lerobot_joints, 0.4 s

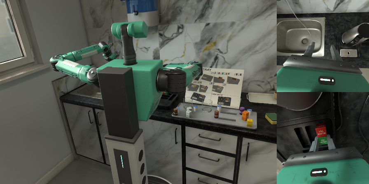R joints 82 8 -97 63 86 -79 -29, 690 7 63, 0 0 -100, 100 -9 0, 28. L joints 134 78 -121 117 81 -68 24, 581 432 345, 59 -1 -81, -22 -96 -15, 56. Torso joints 663. Base. Camera -943 -517 804, 83 40 -39, 40 -91 -10
{"right_j1.pos": 81.8, "right_j2.pos": 7.7, "right_j3.pos": -96.7, "right_j4.pos": 62.7, "right_j5.pos": 86.1, "right_j6.pos": -79.1, "right_j7.pos": -29.1, "right_grip.pos": 26, "left_j1.pos": 133.6, "left_j2.pos": 77.9, "left_j3.pos": -120.6, "left_j4.pos": 116.5, "left_j5.pos": 81.0, "left_j6.pos": -68.3, "left_j7.pos": 24.4, "left_grip.pos": 51, "t1.pos": 662.8, "forward.pos": 0.0, "left.pos": 0.0, "turn_left.pos": 0.0}

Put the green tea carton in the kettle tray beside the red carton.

{"right_j1.pos": 81.8, "right_j2.pos": 7.7, "right_j3.pos": -96.7, "right_j4.pos": 62.7, "right_j5.pos": 86.1, "right_j6.pos": -79.1, "right_j7.pos": -29.1, "right_grip.pos": 39, "left_j1.pos": 133.6, "left_j2.pos": 77.9, "left_j3.pos": -120.6, "left_j4.pos": 116.6, "left_j5.pos": 81.0, "left_j6.pos": -68.3, "left_j7.pos": 24.4, "left_grip.pos": 51, "t1.pos": 662.7, "forward.pos": 0.0, "left.pos": -0.1, "turn_left.pos": 0.0}
